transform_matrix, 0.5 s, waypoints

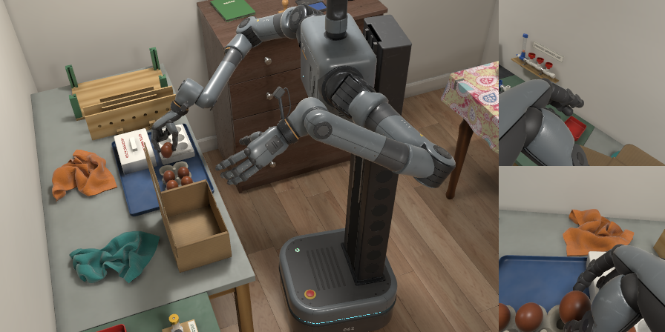R 619 -117 113, 5 46 -89, 97 -22 -6, 21, tips 16 19 123, 26 69 125, 6 44 66, -13 41 58. L 419 396 485, 68 -45 -57, -56 -83 -1, 96, tips 17 13 122, 29 -106 123, 6 -107 125, -18 -107 121. Base. Camera 496 1480 1456, -8 -73 -68, -98 16 -6
right matrix: 0.221 0.974 0.054 0.619 0.859 -0.221 0.461 -0.117 0.461 -0.055 -0.886 0.113; gripper: 0.021; thumb: 0.016 0.019 0.123; index: 0.026 0.069 0.125; middle: 0.006 0.044 0.066; ring: -0.013 0.041 0.058
left matrix: 0.471 -0.558 0.683 0.419 -0.326 -0.830 -0.453 0.396 0.820 -0.009 -0.573 0.485; gripper: 0.096; thumb: 0.017 0.013 0.122; index: 0.029 -0.106 0.123; middle: 0.006 -0.107 0.125; ring: -0.018 -0.107 0.121
base: 0.000 0.000 0.000

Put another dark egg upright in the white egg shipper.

right matrix: 0.479 0.855 0.198 0.569 0.746 -0.516 0.421 -0.189 0.462 -0.054 -0.885 0.121; gripper: 0.006; thumb: 0.018 0.030 0.122; index: 0.025 0.058 0.122; middle: 0.006 0.045 0.064; ring: -0.013 0.041 0.057
left matrix: 0.471 -0.557 0.684 0.418 -0.326 -0.830 -0.452 0.395 0.820 -0.010 -0.573 0.486
